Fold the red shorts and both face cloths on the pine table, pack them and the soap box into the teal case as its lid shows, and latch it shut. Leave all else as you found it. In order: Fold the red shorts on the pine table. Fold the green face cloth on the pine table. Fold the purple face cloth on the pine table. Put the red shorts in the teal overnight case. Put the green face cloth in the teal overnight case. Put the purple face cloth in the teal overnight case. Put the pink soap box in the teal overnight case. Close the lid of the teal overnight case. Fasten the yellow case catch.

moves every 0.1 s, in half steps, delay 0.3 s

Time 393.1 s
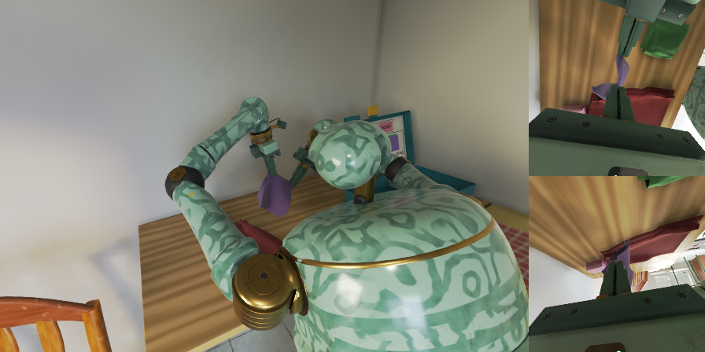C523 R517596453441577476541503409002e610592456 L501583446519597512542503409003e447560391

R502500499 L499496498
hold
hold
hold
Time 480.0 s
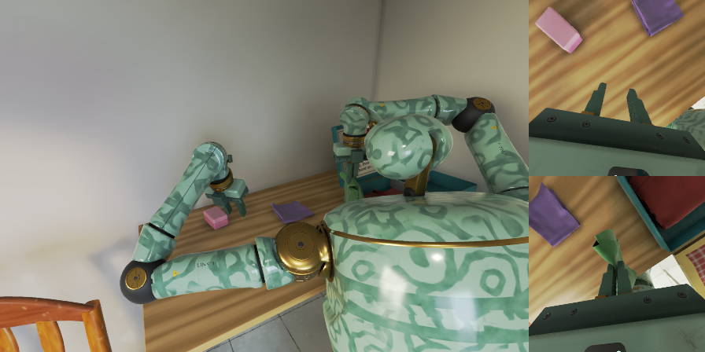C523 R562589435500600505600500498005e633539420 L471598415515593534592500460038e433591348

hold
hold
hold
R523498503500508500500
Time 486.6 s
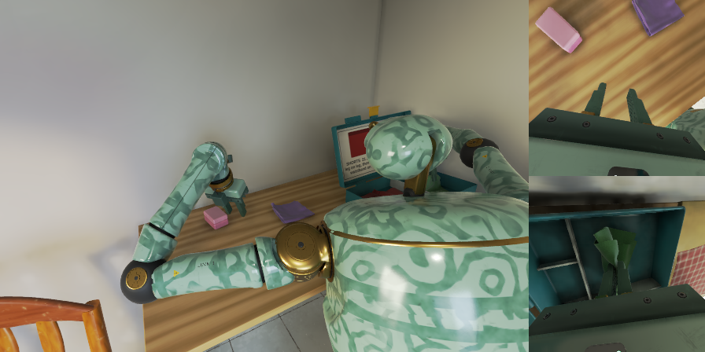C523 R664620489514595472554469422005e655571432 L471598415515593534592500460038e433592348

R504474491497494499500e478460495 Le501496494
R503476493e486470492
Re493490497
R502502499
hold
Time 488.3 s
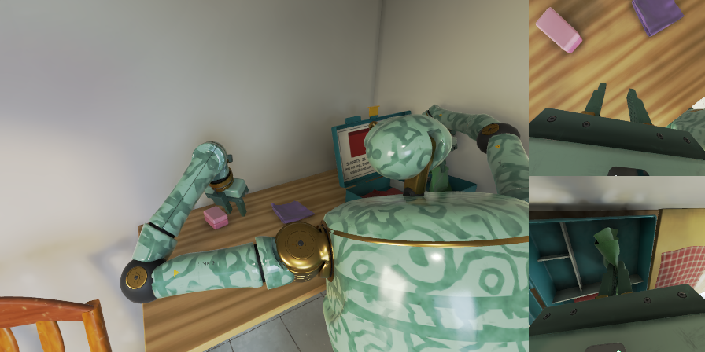C523 R667608484512596475558473423005e661558425 L471598415515593534592500460038e433591348

R519494455494500499500
R519502458494500499500
R517504466494500499500
R511502479
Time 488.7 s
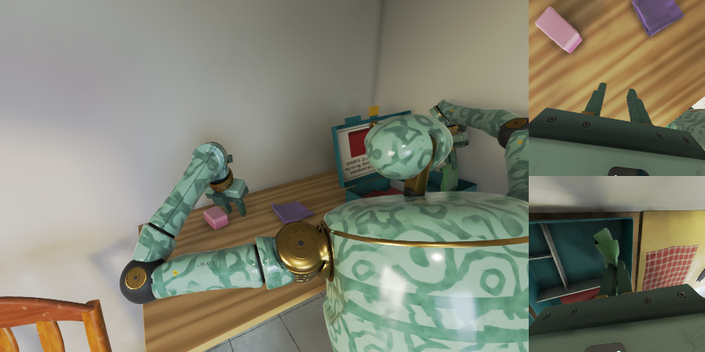C523 R672602475514595473557470424005e670554418 L471598415515593534592500460038e433591347

R503500493
R498506504
R494516509
R494522513
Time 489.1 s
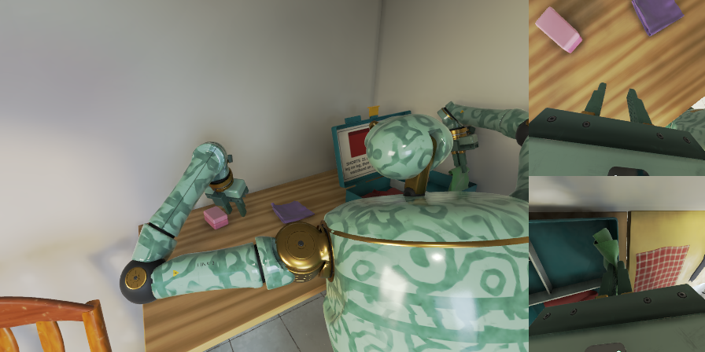C523 R675603468515594470557467425005e676553413 L471598415515593534592500460038e433591347

R493524516
R490524518
R489522521
R488522522
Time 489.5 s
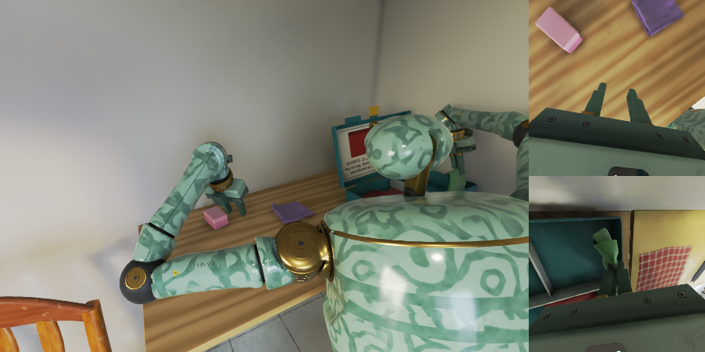C523 R675606469515594469557466425005e675555415 L471598415515593534592500460038e433591347

R489522523502500499500
R489522523503500501500
R489524523503500501500
R488522522503500501500
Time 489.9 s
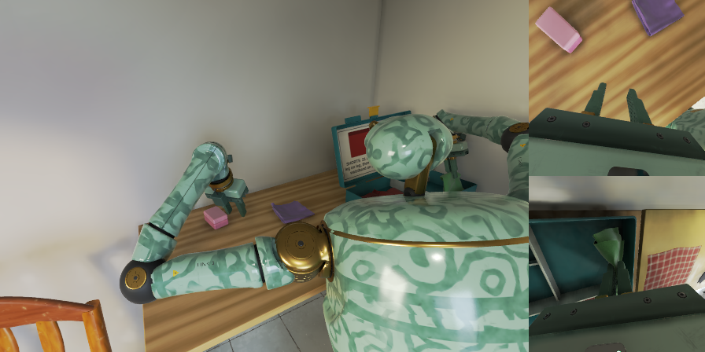C523 R672611474515594469557466425005e671559420 L471598415515593534592500460038e433591347

R489520521504500502500
R490518518
R492516514503500501500
R496508509
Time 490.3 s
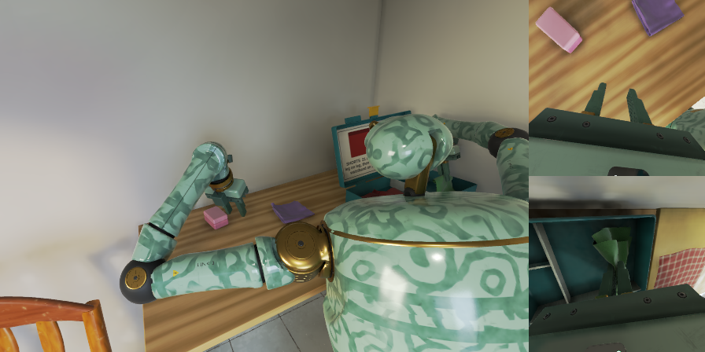C523 R670616479514594470557467425005e667563424 L471598415515593534592500460038e433591347

hold
hold
hold
R499498498
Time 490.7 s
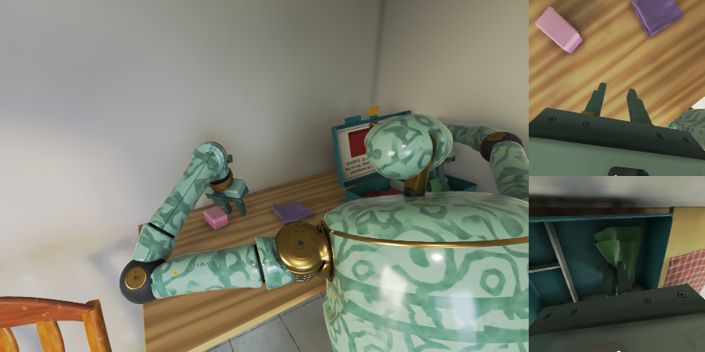C523 R668620483513595472558470424005e665566426 L471598415515593534592500460038e433591347

R499500498
R496506505503500501500
R492514514506502501500
R490518518506502501500
R488522519506502501500
R488520522507502503500
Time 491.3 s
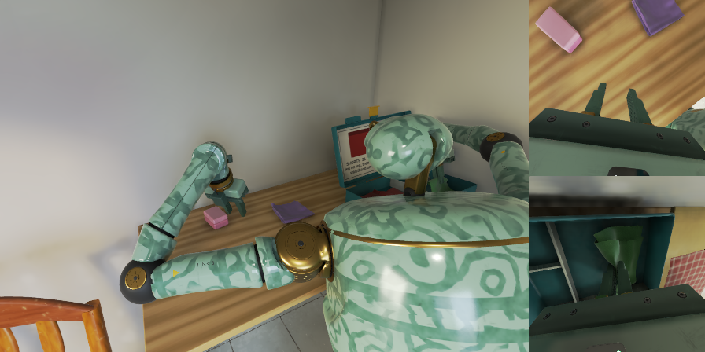C523 R668620483513595473558470424005e665566426 L471598415515593534592500460038e433591347

R489520523507500503500
R489518521507500503500
R492516517
R495508510503500501500
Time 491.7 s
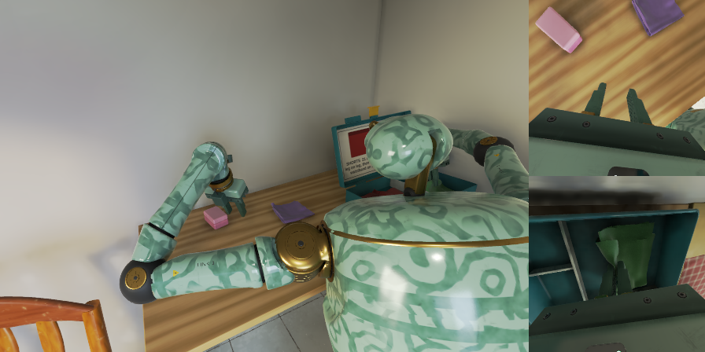C523 R665625488511597477557474422005e662570429 L471598415515593534592500460038e433591347

hold
hold
hold
hold
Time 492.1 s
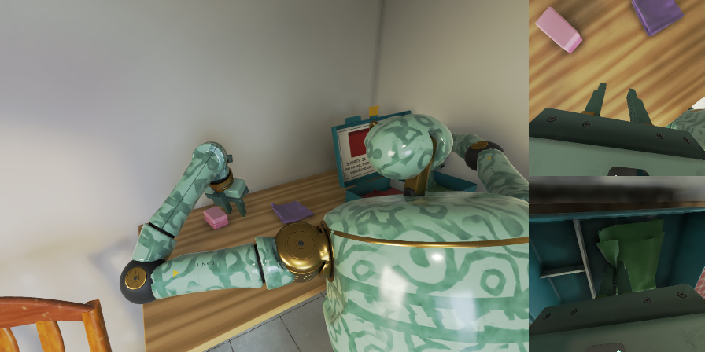C523 R663629492510597479557477421005e658574431 L471598415515593534592500460038e433591347

hold
R498500501500500500510
R497500507500500500515
R495498508
R495498508500500500504
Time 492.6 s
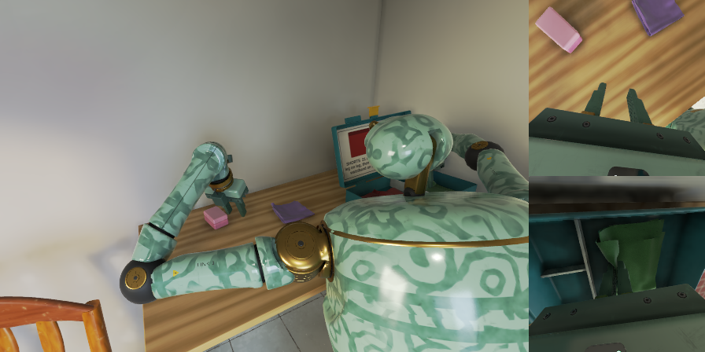C523 R663629492510597480557478421005e659574431 L471598415515593534592500460038e433591347

R497496507503500501500
R495492508504500502504
R496490509504500502500
R495488510506500501500
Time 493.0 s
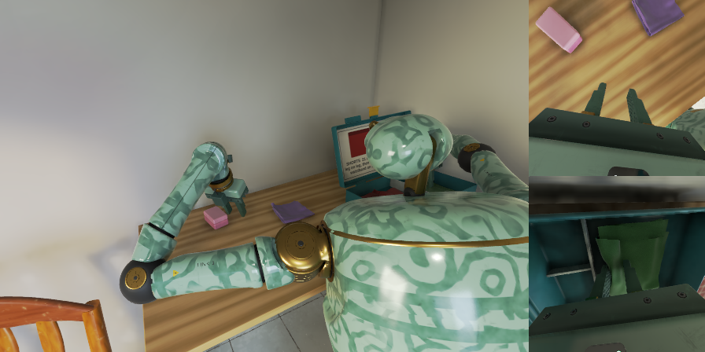C523 R662629494510597480557478421024e655575432 L471598415515593534592500460038e433591347

R497480507506500501500
R499470503507500503500
R498466501507500503500
R499464498507500503506
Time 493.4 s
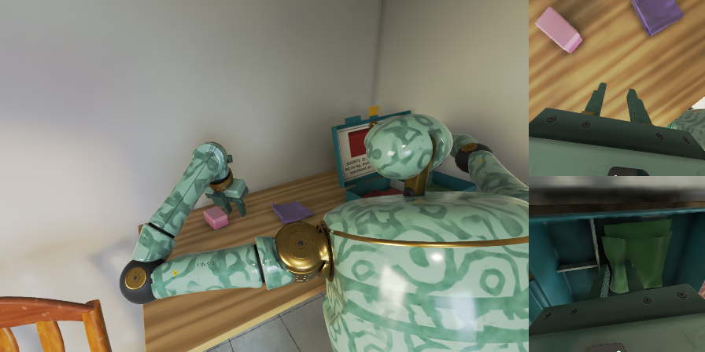C523 R661627496508598483557482420027e653575433 L471598415515593534592500460038e433591347

R502458492507504503500
R503452482507506503505
R503450475507506503500
R503450475507506503503
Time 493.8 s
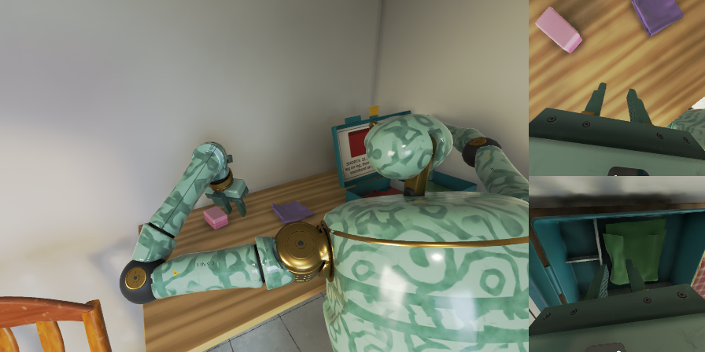C523 R661619496506599488558487419034e656570431 L471598415515593534592500460038e433591347

R503448477508506505500
R501452478507506503500
R501470486504504502500
hold
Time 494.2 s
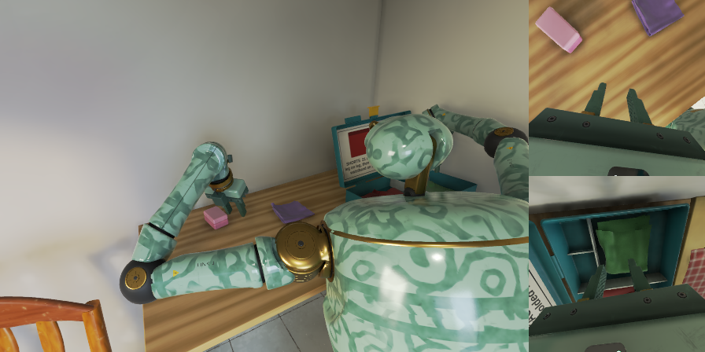C523 R662609491504600493554492416040e665562425 L471598415515593534592500460038e433591347

hold
hold
R481492484
R460486468503502501503
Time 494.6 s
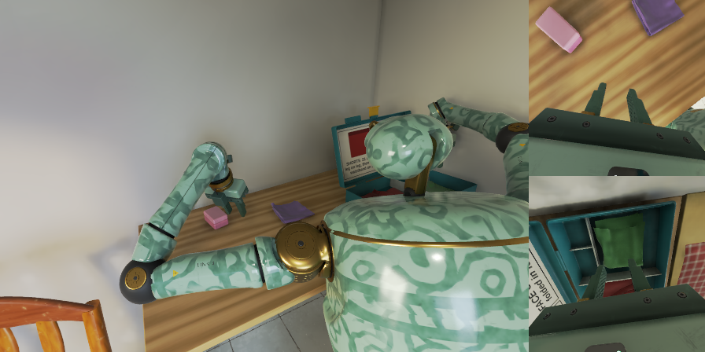C523 R662603489502600496552495415040e670558421 L471598415515593534592500460038e433591347

R448482461
R444484459501502502500
R440484459502502503500
R434484458504504502500
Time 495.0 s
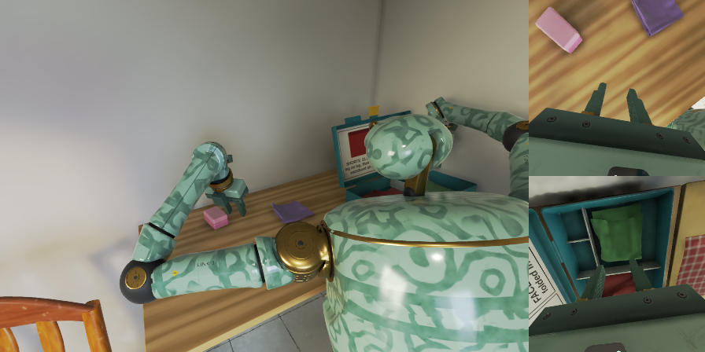C523 R656602485502600497551496414043e672557418 L471598415515593534592500460038e433591347

R429486457
R423488458502502503503
R418490461502504503500
R416494462502504503500
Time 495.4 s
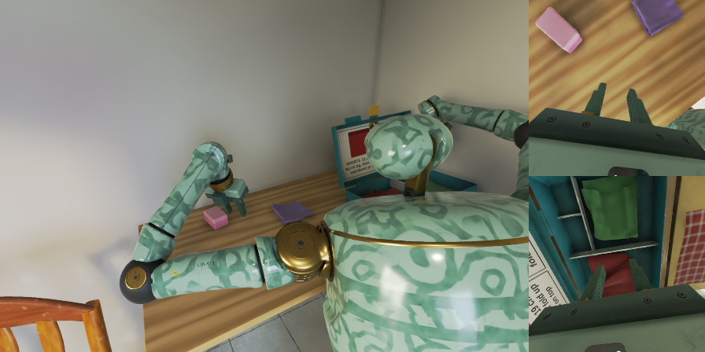C523 R643599476501600499549498413043e676554414 L471598415515593534592500460038e433591347

R411498463502504503500
R408500465503504505500
R405502467501504506500
R404504470501504506500
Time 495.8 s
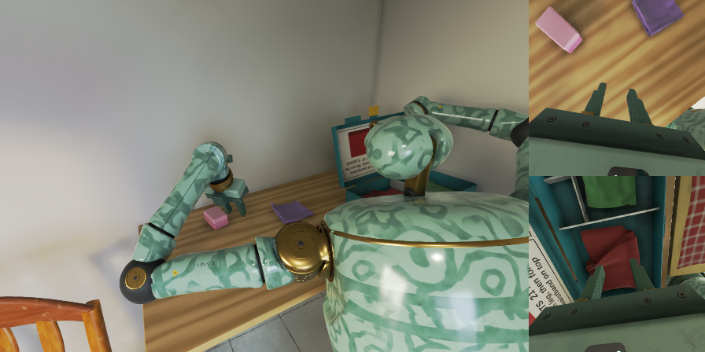C523 R627597469500600500548500412046e674553415 L471598415515593534592500460038e433591347

R401504472500504504503
R401504472501504506500
R401506472
R402508474503504505500
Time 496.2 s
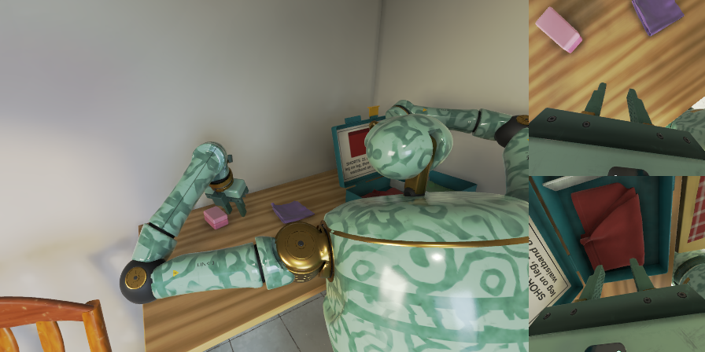C523 R604598461497600502544503410046e667553419 L471598415515593534592500460038e433591347

R399508477503504505500
R400510479501504506500
R403512480501504506500
R402514482502504508503
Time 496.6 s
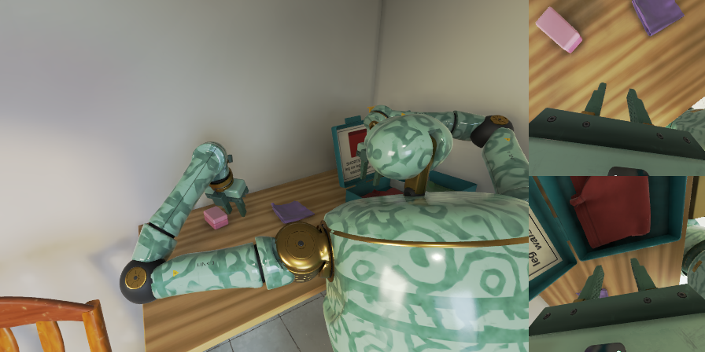C523 R585599456495600503542505409049e654553425 L471598415515593534592500460038e433591348

R405516490502504508500
R408520495502502508500
R412526502502502508500
R415528507502502508500
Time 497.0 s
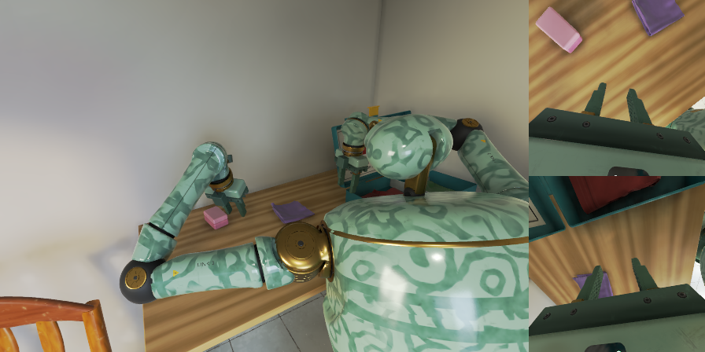C523 R562602451491599505538508408052e638555429 L471598415515593534592500460038e433591348

R421528509502502508500
R425528511503504505500
R431530514503504505500
R434528515503502505503
